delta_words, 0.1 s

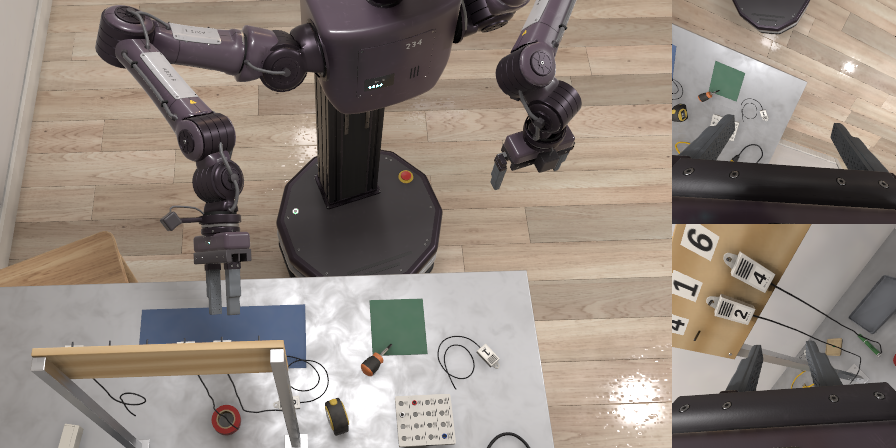R -182 1207 454, 6 40 -91, -61 74 29, 49. L 350 1240 730, 0 100 0, 94 0 34, 110. Base. Camera 1713, 0 89 45, 100 0 0

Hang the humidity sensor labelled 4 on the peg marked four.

R left 13 up 15 near 11 tipnear 7 ccw 4 tipleft 12 close 3 L right 0 tipaway 0 B500500500
